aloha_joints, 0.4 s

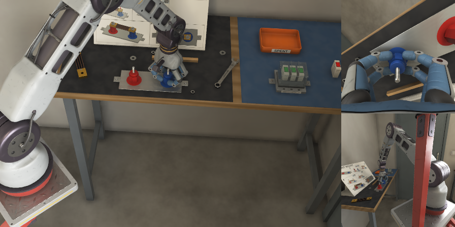R joints -7 46 98 0 37 -104, 846 67 868, 0 0 -100, -35 94 0, 18, tips 19 -18 129, 18 16 130, -18 15 130, -18 -17 130. Torso joints 452. Base. Camera 115 -784 2095, 41 46 -78, 77 -63 3
[-0.116, 0.800, 1.703, -0.006, 0.640, -1.809, 0.14, 0.019, -0.018, 0.129, 0.018, 0.016, 0.130, -0.018, 0.015, 0.130, -0.018, -0.017, 0.130, 0.452, 0.000, 0.000, 0.000]

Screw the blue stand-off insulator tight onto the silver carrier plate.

[-0.117, 0.801, 1.700, -0.002, 0.644, -0.942, 0.02, 0.019, -0.012, 0.127, 0.018, 0.006, 0.124, -0.018, 0.005, 0.124, -0.018, -0.006, 0.124, 0.452, 0.000, 0.000, 0.000]
